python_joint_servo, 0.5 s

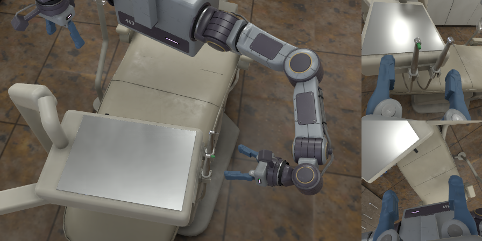R joints 158 -5 30 57 -31 -104 60, 366 -38 1201, 0 0 -100, 0 -100 0, 72. L joints 153 75 2 67 -8 -100 69, 348 431 987, 9 -94 -34, -99 -5 -11, 72. Torso joints 393. Base. Camera 780 551 1880, -44 -29 -85, -52 85 -2
right.servo_j([2.756, -0.086, 0.527, 0.990, -0.540, -1.807, 1.048])
right.gripper.move(0.072)
left.servo_j([2.664, 1.310, 0.037, 1.168, -0.139, -1.737, 1.200])
left.gripper.move(0.072)
torso.move(0.393)
base.move(0.000, 0.000, 0.000)

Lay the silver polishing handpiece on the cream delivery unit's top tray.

right.servo_j([2.757, -0.086, 0.527, 0.991, -0.541, -1.807, 1.048])
left.servo_j([2.691, 1.357, -0.002, 1.220, -0.128, -1.664, 1.215])
left.gripper.move(0.058)
